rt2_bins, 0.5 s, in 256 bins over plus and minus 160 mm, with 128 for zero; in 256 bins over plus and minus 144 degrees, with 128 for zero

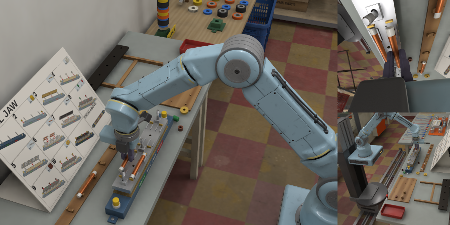R 628 27 98, 0 0 -100, 100 -1 0, 11. Base. Camera 237 784 1003, 25 -71 -66, -94 -33 0

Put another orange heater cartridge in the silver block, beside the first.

0 127 129 123 128 128 128 234 128 128 128
